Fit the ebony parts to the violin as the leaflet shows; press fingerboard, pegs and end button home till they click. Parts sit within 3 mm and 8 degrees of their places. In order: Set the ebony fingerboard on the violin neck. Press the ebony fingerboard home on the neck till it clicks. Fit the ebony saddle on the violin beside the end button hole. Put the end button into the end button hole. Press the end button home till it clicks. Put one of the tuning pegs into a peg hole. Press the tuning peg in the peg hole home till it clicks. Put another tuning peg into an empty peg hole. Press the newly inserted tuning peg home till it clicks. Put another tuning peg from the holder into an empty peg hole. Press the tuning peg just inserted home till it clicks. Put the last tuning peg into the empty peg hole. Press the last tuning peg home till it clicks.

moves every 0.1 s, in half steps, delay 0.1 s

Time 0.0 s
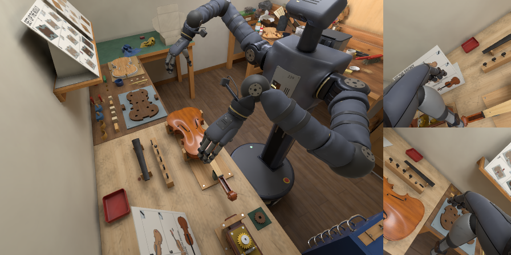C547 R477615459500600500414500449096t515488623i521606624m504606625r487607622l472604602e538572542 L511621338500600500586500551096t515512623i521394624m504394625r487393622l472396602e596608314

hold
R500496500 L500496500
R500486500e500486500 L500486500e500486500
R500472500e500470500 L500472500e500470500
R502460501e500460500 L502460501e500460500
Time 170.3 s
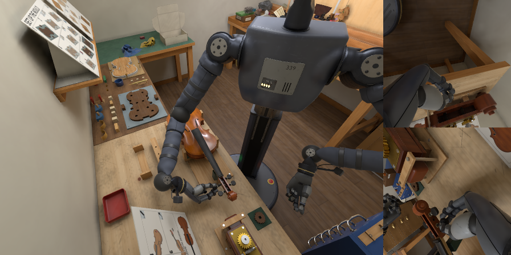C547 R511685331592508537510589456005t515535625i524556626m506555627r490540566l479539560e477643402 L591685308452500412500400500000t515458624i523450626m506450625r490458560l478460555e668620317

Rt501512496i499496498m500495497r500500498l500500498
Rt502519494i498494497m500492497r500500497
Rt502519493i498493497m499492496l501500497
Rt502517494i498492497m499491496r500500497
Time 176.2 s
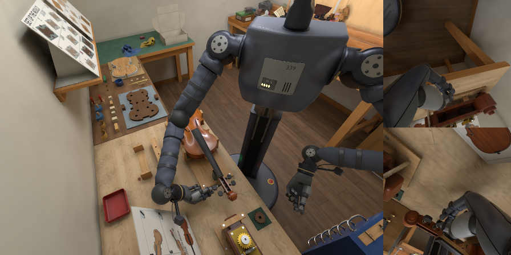C547 R507685329591509540492600496000t515539625i524554626m507552626r490540566l479539560e477636388 L591685308452500412500400500000t515458624i523450626m506450625r490458560l478460555e668620317

R506500505t501507497i499496498m499496497r500500498l500501498
R510498507t501510495i498496497m499494496r500500497l500500497
R516498508t501511496i499496498m499494497l501500497
R519500509r500500497l501500497
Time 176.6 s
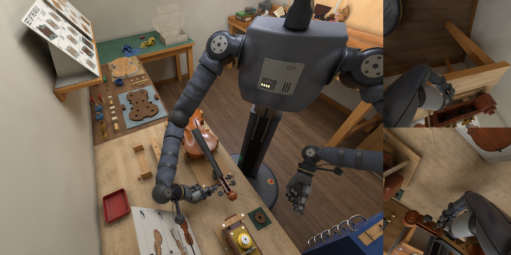C547 R508685330591509540492600496000t515542623i524550625m506551625r490540564l479539558e476637389 L591685308452500412500400500000t515458624i523450626m506450625r490458560l478460555e668620317

R523500511r500500497
R529500513l500500498
R524498512r500500497l500500498
R524500512502498499500
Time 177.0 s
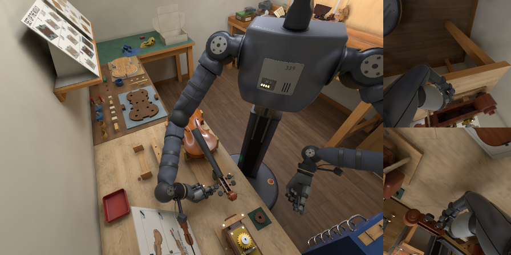C547 R509685330591509540492600496000t515543623i524550625m506552626r490540561l479539556e477638391 L591685308452500412500400500000t515458624i523450626m506450625r490458560l478460555e668620316

Rr500501497l500501498
hold
hold
R519500509r499501498l500501498
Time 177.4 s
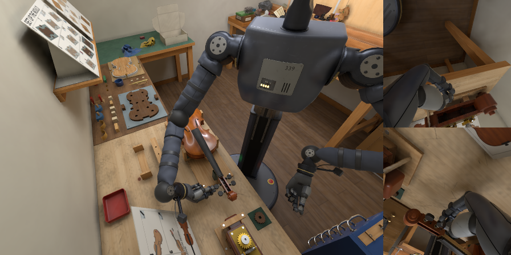C547 R509685330591509540492600496000t515543623i524550625m506552626r490541558l479540553e477638391 L591685308452501412500400500000t515458624i523450626m506450625r490458560l478460555e668620316

R511500505
R496500498
R484498492r500502499l500501499
R475498489
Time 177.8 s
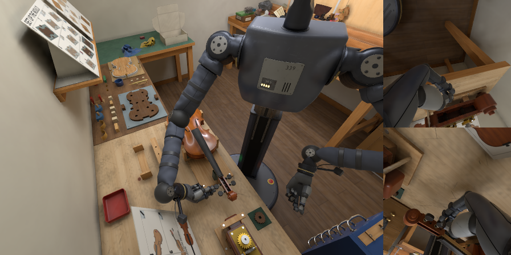C547 R509685330591508541492600497000t515543623i524550625m506552626r490541556l478541551e477637390 L591685308452500412500400500000t515458624i523450626m506450625r490458560l478460555e668620317

R475500489
R485502493
hold
hold
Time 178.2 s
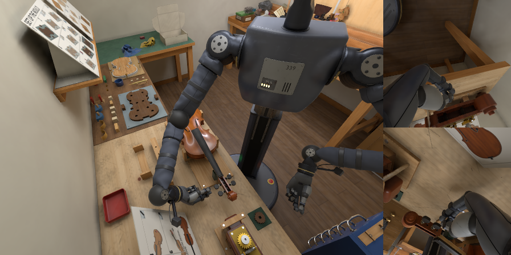C547 R505685328591508541492600497000t515543623i524550625m506550625r490543556l478542551e477635386 L591685308452500412500400500000t515458624i523450626m506450625r490458560l478460555e668620317

hold
R491486504498500507500t501508497 Li500502499
R480470510493500515500t501499500i500505501m500504500r500499502l500499501 Lt500505501i501494501m500494501r500501502l500500501
R470452517488500524500t500482502i501518502m501519501r500499503l501498505e452486550 Lt500519502i503481502m501480502r500500502l501501503
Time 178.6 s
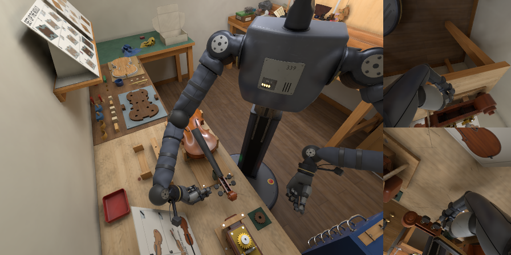C547 R504684329591511541490599496000t515543623i524550625m506550625r490543556l478542551e476635388 L592685308452500412500400500000t515458624i523450626m506450625r490458560l478460555e668620317

R466440525484500532500t500470501i501528501m500528501r500498508l500499506e435470560 Lt500528501i501475501m500472501r500499503
R465436530482500536500t500472501i500522500m500525500r500499505l501498507e436462562 Lt500525500i500475500m500475500r500500503l500501504
R468438534483500537500i499516499m500516499e448464558 Li498484498l500500502
R471442531484500536500r500500502l501499503 Lm500494499l500500502
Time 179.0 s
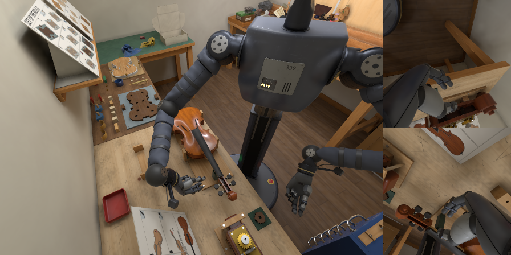C547 R497673334585536538467593485041t515519625i525575626m506575626r490541562l478540557e463630400 L591685308452500412500400500042t515482625i525426627m506424626r490458563l479461558e668620317

R474446529484500532500r500500502 Lr500501501
R479458523488500524500r500500502 Lr500501501
R486474515493498515500r500500502 Lr500501501
R495488506498498507500
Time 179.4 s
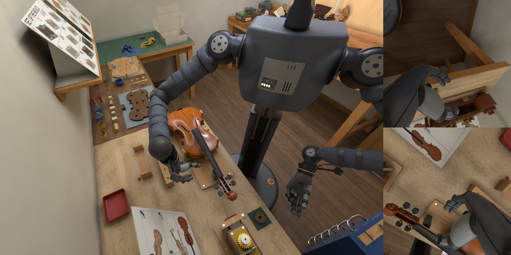C547 R491663340573560532445580475055t515512625i524582626m506582625r490541564l479539559e456623410 L592685308452500412500400500055t515488625i524418625m506418625r490459565l479461560e668620317

R498496501500500503500r500499501
hold
hold
hold
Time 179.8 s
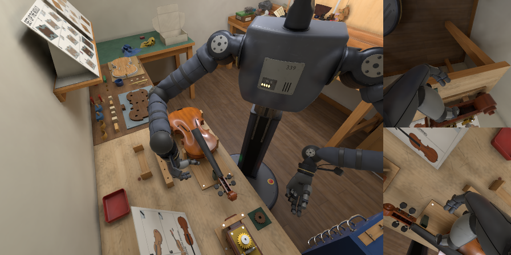C547 R490661341571563531442578474055t515512625i524582626m506582625r490540566l479539560e455622411 L591685308452500412500400500055t515488625i524418625m506418625r490460566l479461560e668620317

hold
hold
hold
hold
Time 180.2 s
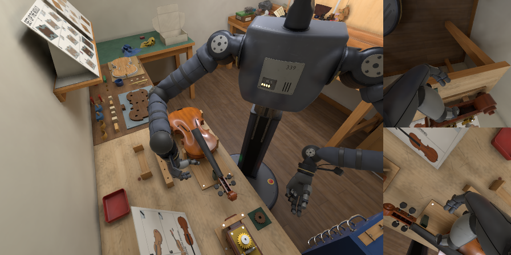C547 R490661341571563532442578474055t515512625i524582626m506582625r490540566l479539560e455622411 L591685308452500412500400500055t515488625i524418625m506418625r490460566l479461560e668620317

hold
hold
hold
hold
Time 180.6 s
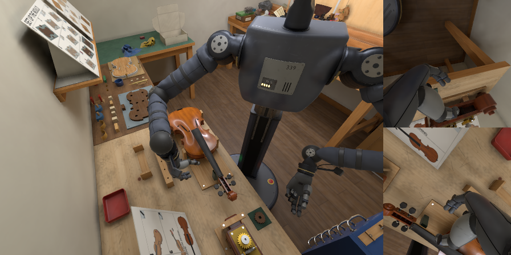C547 R490661341571563532443578474055t515512625i524582626m506582625r490540566l479539560e455622411 L591685308452500412500400500055t515488625i524418625m506418625r490460566l479461560e668620317

done
